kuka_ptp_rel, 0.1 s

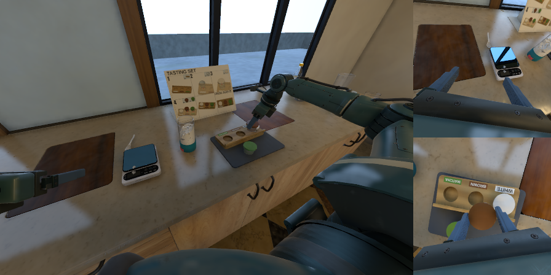R joints 88 81 -85 87 94 -75 -18, 483 -498 98, 31 11 -95, 39 -92 1, 57. L joints 115 67 -116 130 57 -43 53, 483 187 153, 68 -35 -64, -45 -89 0, 100. Torso joints 355. Base. Camera 105 -42 445, 69 -38 -62, -48 -88 0

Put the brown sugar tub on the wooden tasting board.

R: PTP_REL {A1 -0.78, A2 -1.76, A3 -0.21, A4 -0.54, A5 -1.10, A6 0.90, A7 1.59}
R: GRIP(47.1)
L: PTP_REL {A1 -0.01, A2 -0.05, A3 0.02, A4 0.01, A5 -0.04, A6 -0.04, A7 0.06}
